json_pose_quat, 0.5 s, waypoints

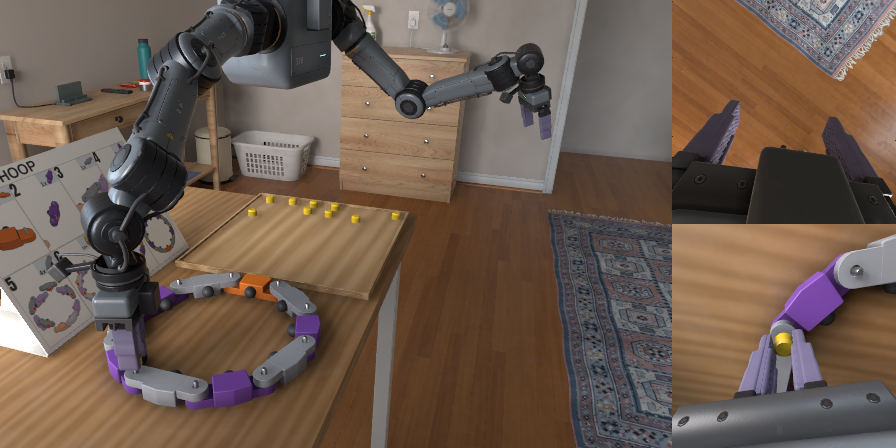R 227 -850 58, 0 0 -100, -44 90 0, 21. L 639 354 184, 21 28 -94, 57 -81 -11, 94. Base. Camera 762 -1337 561, -37 84 -40, 91 41 2
{"right": {"position": [0.227, -0.850, 0.058], "rotation": [0.001, 0.227, -0.974, -0.002], "gripper": 0.021}, "left": {"position": [0.639, 0.354, 0.184], "rotation": [0.103, -0.942, -0.286, -0.144], "gripper": 0.094}, "base": [0.000, 0.000, 0.000]}

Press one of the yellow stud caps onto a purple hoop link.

{"right": {"position": [0.227, -0.850, 0.048], "gripper": 0.000}, "left": {"position": [0.639, 0.354, 0.185], "rotation": [0.102, -0.942, -0.286, -0.143]}, "base": [0.001, 0.000, 0.000]}
